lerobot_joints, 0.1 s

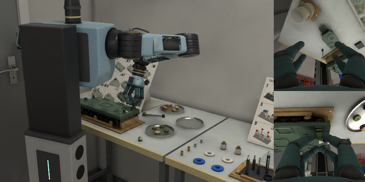R joints 85 40 -107 108 -79 74 -9, 346 -110 889, -34 10 -93, -30 -95 1, 8, tips 18 -13 131, 19 11 131, -19 7 129, -19 -7 128. L joints 72 50 -81 77 -90 92 -41, 493 298 910, -23 -9 -97, 38 -93 0, 70, tips 19 43 131, 19 -43 131, -19 -43 131, -19 42 131. Torso joints 736. Base. Camera -1081 -774 1449, 87 39 -30, 41 -91 0
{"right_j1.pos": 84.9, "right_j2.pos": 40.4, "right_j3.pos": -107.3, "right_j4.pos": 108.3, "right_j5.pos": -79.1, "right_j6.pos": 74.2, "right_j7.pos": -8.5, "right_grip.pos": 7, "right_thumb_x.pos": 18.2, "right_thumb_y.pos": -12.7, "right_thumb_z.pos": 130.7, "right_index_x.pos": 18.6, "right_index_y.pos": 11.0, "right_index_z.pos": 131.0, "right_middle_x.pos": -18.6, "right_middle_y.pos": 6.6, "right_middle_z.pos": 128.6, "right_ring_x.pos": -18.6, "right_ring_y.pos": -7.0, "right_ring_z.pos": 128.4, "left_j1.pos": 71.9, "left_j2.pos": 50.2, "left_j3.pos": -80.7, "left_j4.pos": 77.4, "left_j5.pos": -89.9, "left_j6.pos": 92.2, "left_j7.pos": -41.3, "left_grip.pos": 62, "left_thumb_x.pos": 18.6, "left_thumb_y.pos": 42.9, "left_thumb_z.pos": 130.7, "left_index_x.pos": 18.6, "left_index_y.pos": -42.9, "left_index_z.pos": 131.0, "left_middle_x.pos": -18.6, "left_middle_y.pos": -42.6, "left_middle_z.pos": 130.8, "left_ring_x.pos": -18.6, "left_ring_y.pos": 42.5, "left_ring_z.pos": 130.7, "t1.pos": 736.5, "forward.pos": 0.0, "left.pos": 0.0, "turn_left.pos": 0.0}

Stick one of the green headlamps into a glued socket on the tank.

{"right_j1.pos": 84.9, "right_j2.pos": 40.3, "right_j3.pos": -107.8, "right_j4.pos": 109.1, "right_j5.pos": -80.7, "right_j6.pos": 73.5, "right_j7.pos": -7.3, "right_grip.pos": 0, "right_thumb_x.pos": 18.2, "right_thumb_y.pos": -7.6, "right_thumb_z.pos": 129.2, "right_index_x.pos": 18.6, "right_index_y.pos": 1.7, "right_index_z.pos": 127.5, "right_middle_x.pos": -18.6, "right_middle_y.pos": 4.8, "right_middle_z.pos": 127.6, "right_ring_x.pos": -18.6, "right_ring_y.pos": -4.7, "right_ring_z.pos": 127.5, "left_j1.pos": 72.0, "left_j2.pos": 50.2, "left_j3.pos": -80.7, "left_j4.pos": 77.3, "left_j5.pos": -89.9, "left_j6.pos": 92.2, "left_j7.pos": -41.3, "left_grip.pos": 63, "left_thumb_x.pos": 18.7, "left_thumb_y.pos": 43.2, "left_thumb_z.pos": 130.7, "left_index_x.pos": 18.6, "left_index_y.pos": -43.3, "left_index_z.pos": 131.0, "left_middle_x.pos": -18.6, "left_middle_y.pos": -43.0, "left_middle_z.pos": 130.8, "left_ring_x.pos": -18.6, "left_ring_y.pos": 42.9, "left_ring_z.pos": 130.7, "t1.pos": 736.5, "forward.pos": 0.0, "left.pos": 0.0, "turn_left.pos": 0.0}
